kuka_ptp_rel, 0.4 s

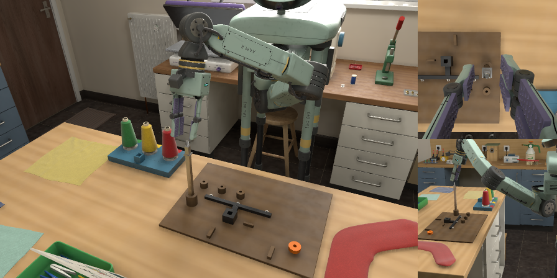R joints -39 120 65 81 77 104 -49, 769 -73 1156, 33 -1 -94, -1 -100 1, 32. Torso joints 602. Base. Camera 1388 294 1576, -76 -37 -53, -42 91 -3

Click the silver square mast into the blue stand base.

PTP_REL {A1 -0.46, A2 -0.45, A3 0.03, A4 1.07, A5 0.32, A6 -0.58, A7 -0.25}
